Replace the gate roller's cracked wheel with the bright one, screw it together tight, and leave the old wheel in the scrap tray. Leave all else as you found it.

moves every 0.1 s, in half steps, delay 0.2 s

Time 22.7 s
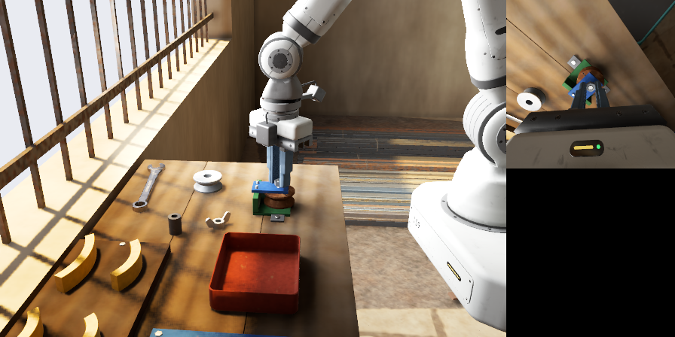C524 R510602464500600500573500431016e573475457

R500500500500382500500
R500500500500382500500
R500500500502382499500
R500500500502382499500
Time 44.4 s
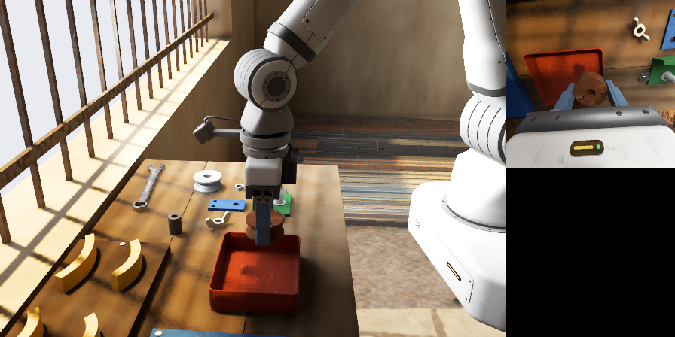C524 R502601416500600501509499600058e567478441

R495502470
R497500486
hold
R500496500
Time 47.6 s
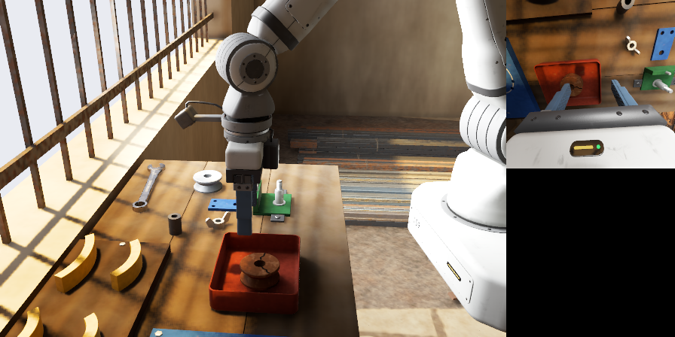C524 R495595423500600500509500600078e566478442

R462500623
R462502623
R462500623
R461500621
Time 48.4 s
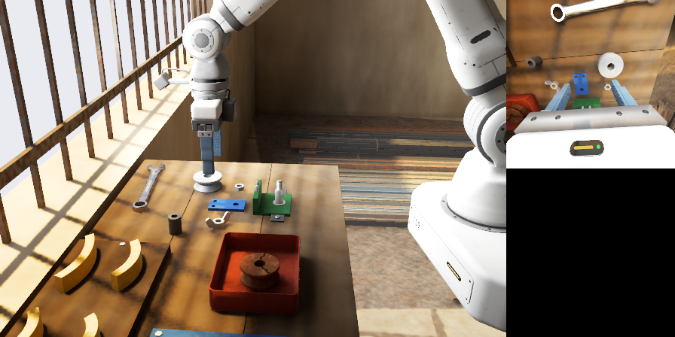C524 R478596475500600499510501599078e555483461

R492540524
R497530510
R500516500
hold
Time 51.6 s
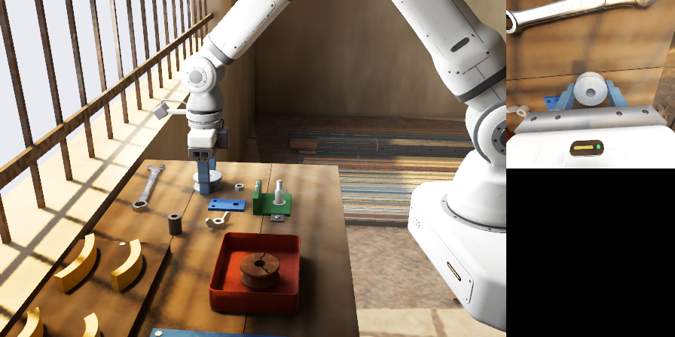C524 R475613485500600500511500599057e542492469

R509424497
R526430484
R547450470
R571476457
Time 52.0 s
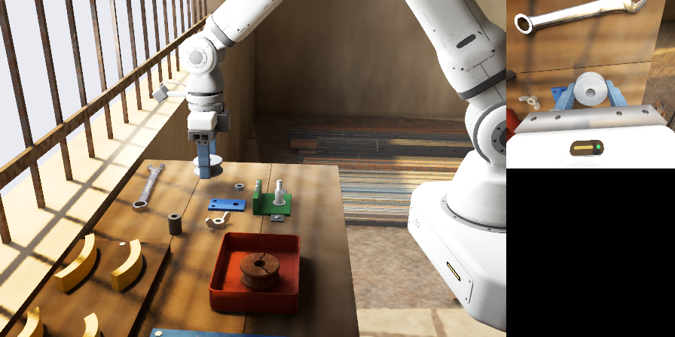C524 R476603485500600500511500599057e549487467

R590494448
R593504445
R587504447
R573504456
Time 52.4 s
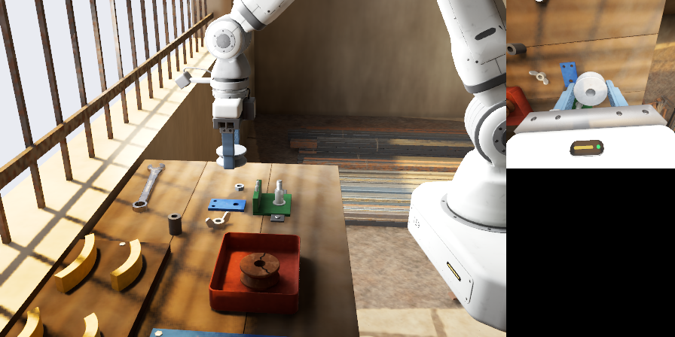C524 R491597476500600500511500599057e562479462

R558502466
R539500477
R524498485
R512500493
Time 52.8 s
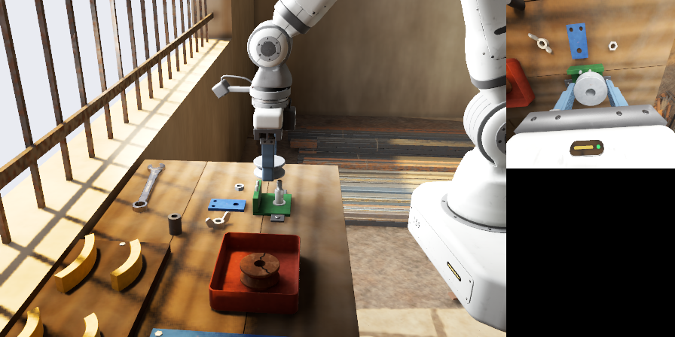C524 R506598467500600500511500599057e574475458

hold
hold
R500496500
hold
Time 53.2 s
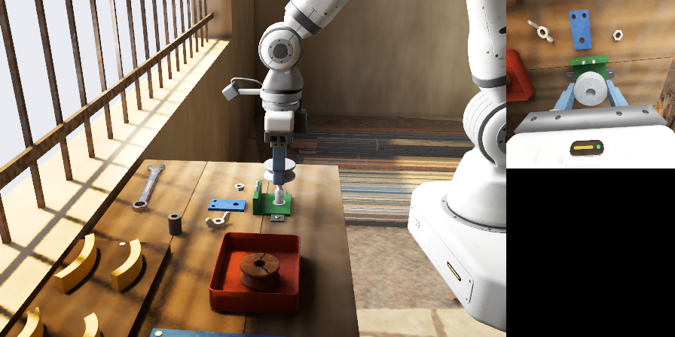C524 R510598464500600500511500599057e576474457

hold
R500512500
R500528500
R500532500
R502528499
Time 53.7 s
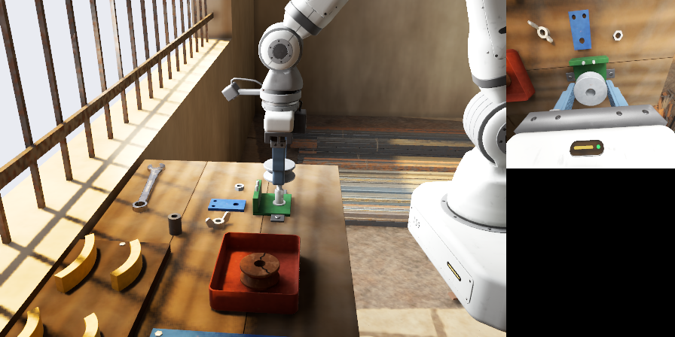C524 R510599464500600500511500599057e575474457

R500528500
R500530500
R500526500
R502520499
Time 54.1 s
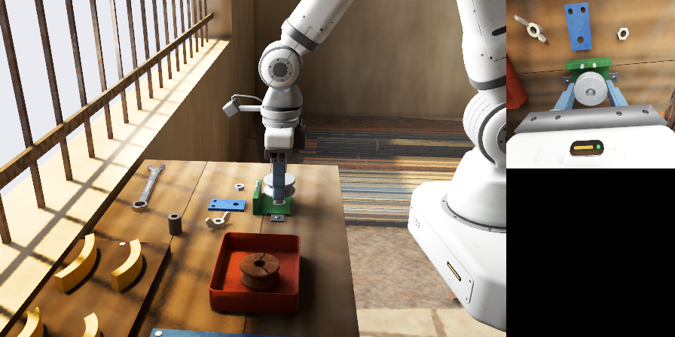C524 R510607464500600500511500599057e569476458

hold
R500500500
hold
hold
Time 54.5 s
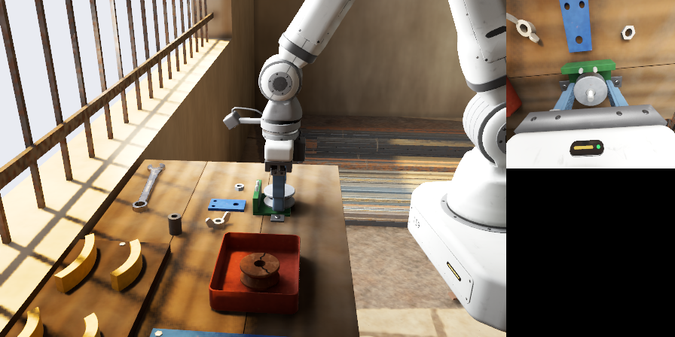C524 R510611464500600500511500599057e566478458

R500500500500500500511
hold
hold
hold
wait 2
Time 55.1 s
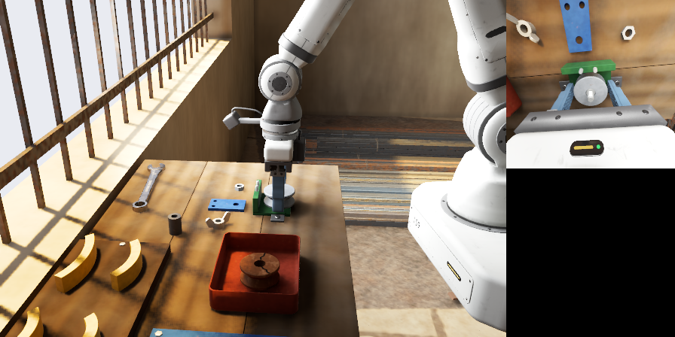C524 R510611464500600500511500599068e565478458

R500492500
R500476500
R500456500
R500436500
R487434500500500500487
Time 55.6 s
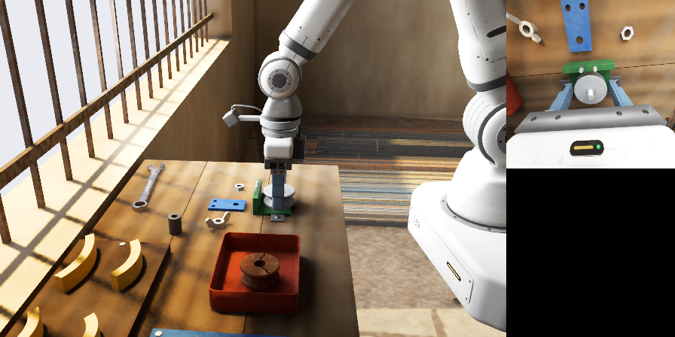C524 R510609464500600500511500599068e567477458

R467450502
R441474501
R415490499
R411508501
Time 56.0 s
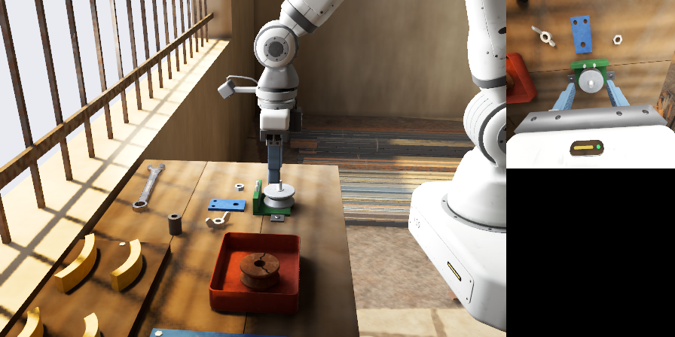C524 R508597464500600500511500599060e575474457

R423526500
R447542500
R475556501
R492554501
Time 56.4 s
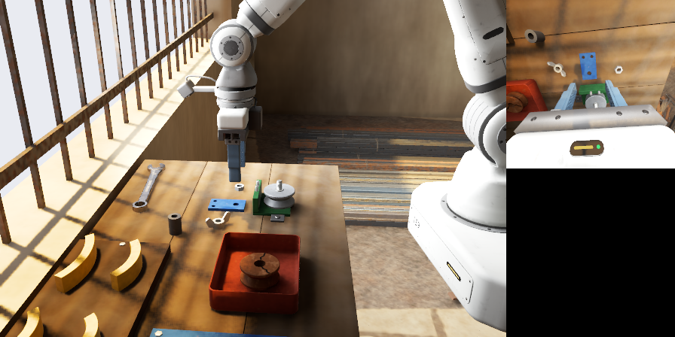C524 R489598464501600500511500599055e561480458

R500538500
R502520499
R500508500
hold
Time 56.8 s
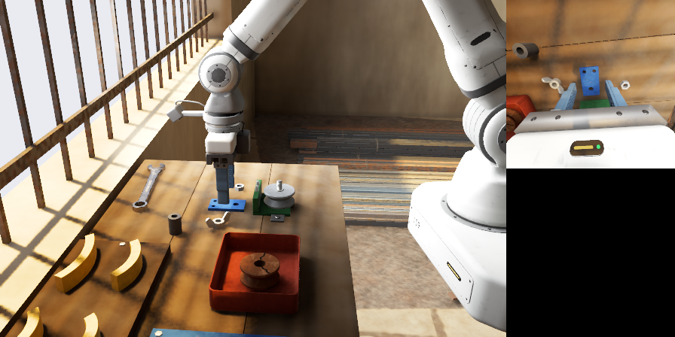C524 R486608464501600500511500599055e552484458

hold
hold
R503508501
R503518501
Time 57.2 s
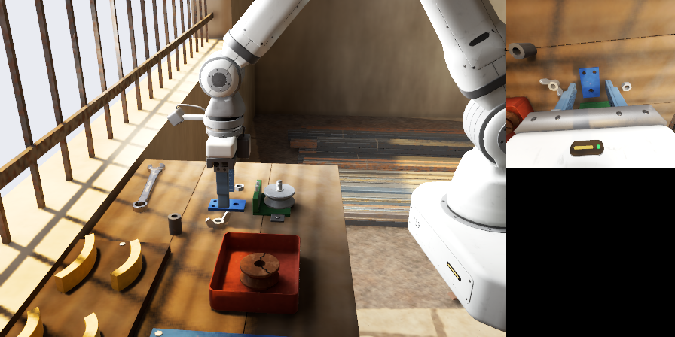C524 R486610464500600500511500599055e551485458

R500520500
R500516500
hold
R500502500
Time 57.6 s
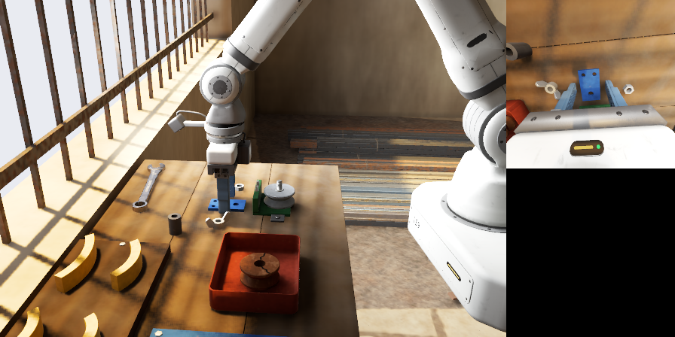C524 R486613464500600500511500599055e550486459

hold
hold
R500500500500500500476
hold
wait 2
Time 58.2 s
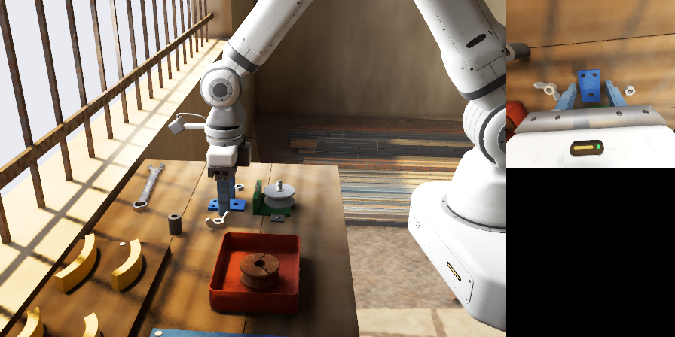C524 R486614464500600500511500599055e549486459

hold
hold
hold
R500500500500500500492
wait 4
R502486499
R502470499
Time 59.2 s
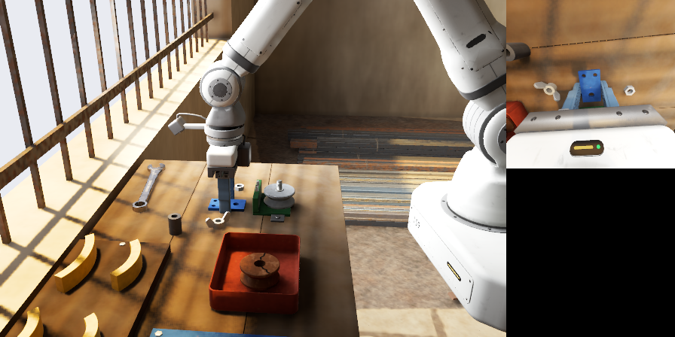C524 R486614464500600500511500599037e549486459

R500448500
R503434501
R515436501
R530448500
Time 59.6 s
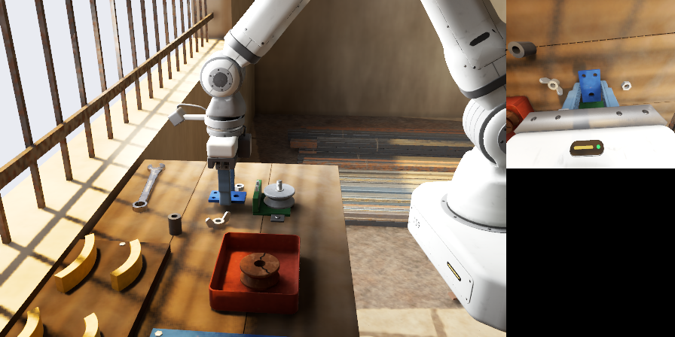C524 R486609464500600500511500599037e553484458

R551472500
R566492501
R566502501
R556506501
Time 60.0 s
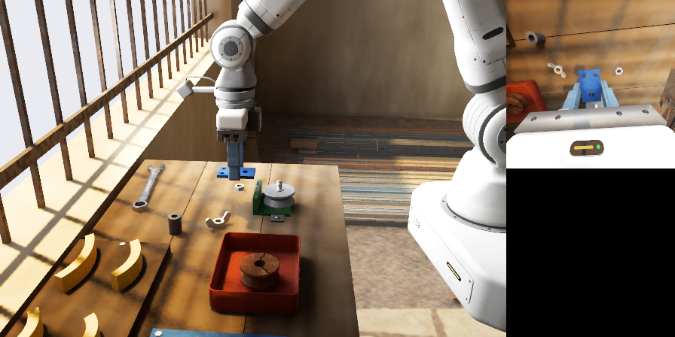C524 R492597464500600500511500599037e564478458

R540506500
R525502499
R511500500
R503500501
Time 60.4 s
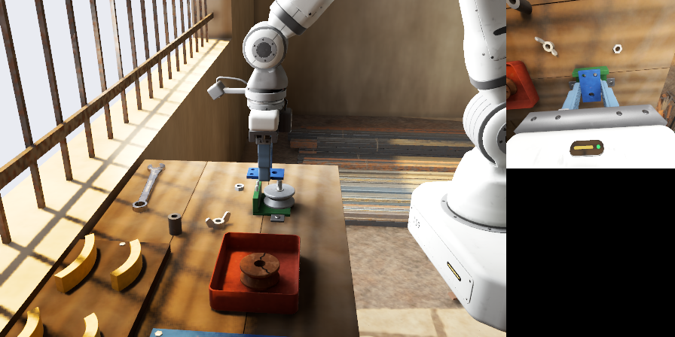C524 R504598465500600500511500599037e572475457

hold
hold
R500506500
R502516499
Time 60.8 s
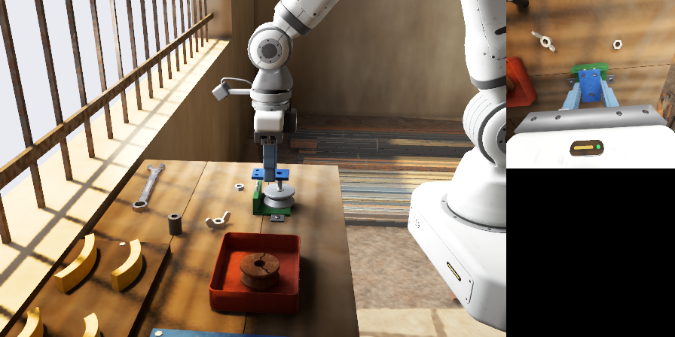C524 R506598465500600500511500599037e573475457

R502520499
R500520500
R500520500
R500518500
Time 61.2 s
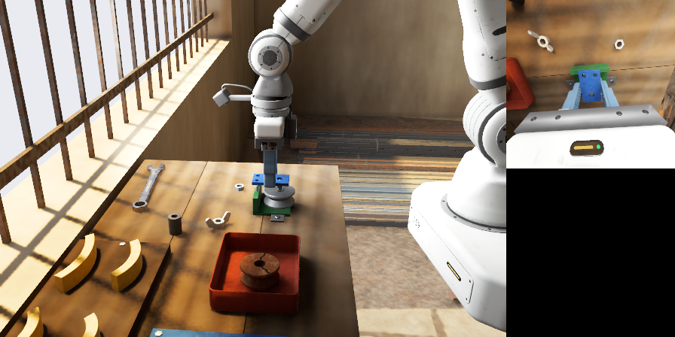C524 R506602465500600500511500599037e571475458

hold
hold
hold
R500500500500500500512
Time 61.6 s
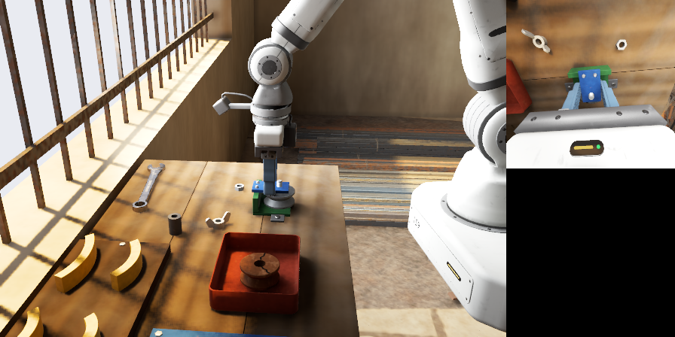C524 R506605465500600500511500599037e568477458

hold
hold
hold
hold
hold
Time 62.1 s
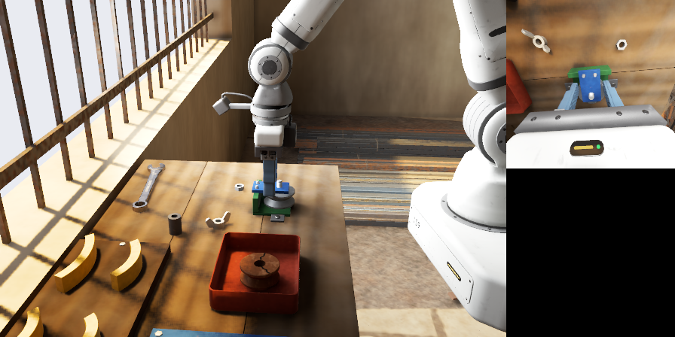C524 R506605465500600500511500599049e568477458

R502492499
R502476499
R499462503501494502484
R497456503500486500500
R493464509500466500500
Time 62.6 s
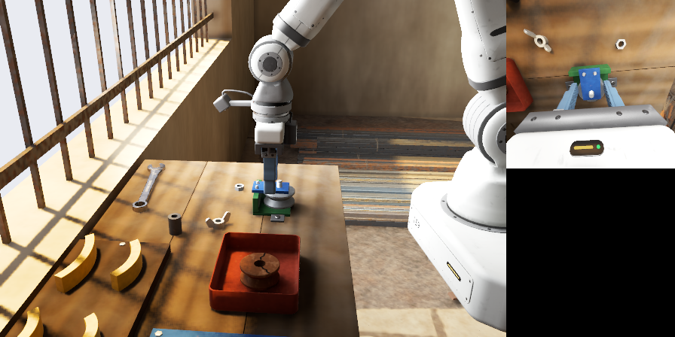C524 R506602465500600500511500599049e570476458

R487482516500440500500
R484496521500420500500
R480500522500408500500
R481500524502402499500
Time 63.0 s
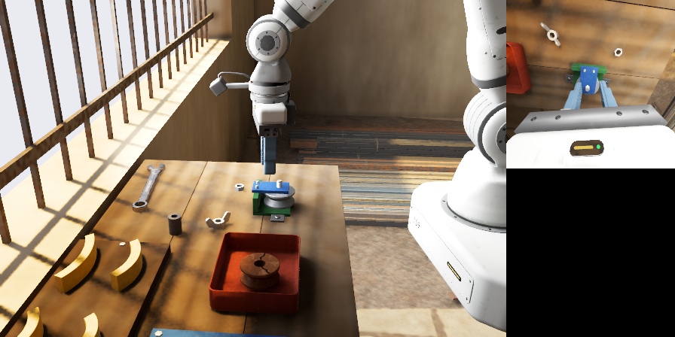C524 R505595467500600500484500599033e574475458

R480500527502400499500
R479500525500400500500
R479500525500400500500
R481500524503402501500
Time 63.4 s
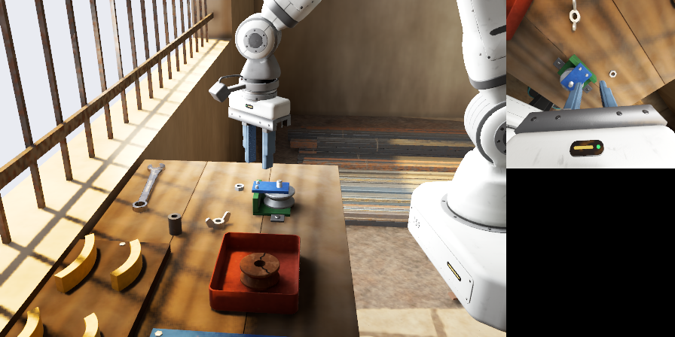C524 R500595472500600500423500563033e570476460

R481500524503402501500
R481498524500400500500
R479500525500402500500
R482508521500412500500
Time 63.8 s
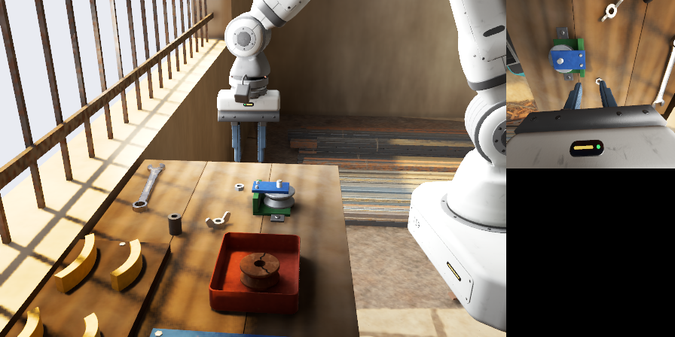C524 R496595477500600500400500494033e567477462

R485522518500428500500
R490540512500450500500
R494554507501474502500
R499552503
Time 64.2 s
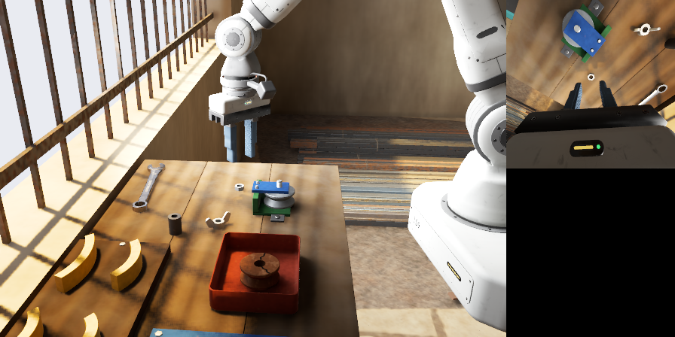C524 R492598482500600499425500434033e562480464

R500538500
R500520500
hold
hold
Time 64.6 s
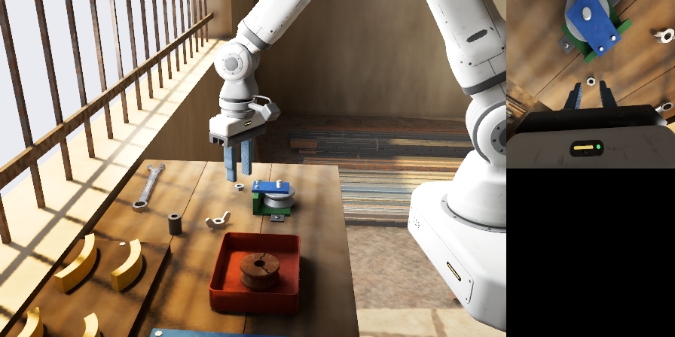C524 R491607483500600500433500426033e555483466

hold
R499510498
R499520498
R500522500
